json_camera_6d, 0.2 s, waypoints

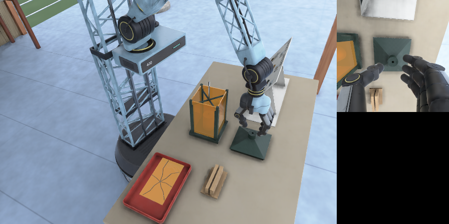R 365 57 1067, 17 74 65, 87 20 -45, 48, tips 0 -36 176, 30 34 178, 0 35 178, -30 34 178. Camera 927, -10 -73 -68
{"arm": {"position": [0.365, 0.057, 1.067], "rotation": [0.468, -0.639, 0.610, 0.868, 0.202, -0.454], "gripper": 0.048, "thumb": [0.000, -0.036, 0.176], "index": [0.030, 0.034, 0.178], "middle": [0.000, 0.035, 0.178], "ring": [-0.030, 0.034, 0.178]}}

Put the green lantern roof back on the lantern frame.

{"arm": {"position": [0.366, 0.066, 1.075], "rotation": [0.468, -0.639, 0.610, 0.868, 0.202, -0.454], "gripper": 0.048, "thumb": [0.000, -0.036, 0.176], "index": [0.030, 0.034, 0.178], "middle": [0.000, 0.036, 0.178], "ring": [-0.030, 0.034, 0.178]}}
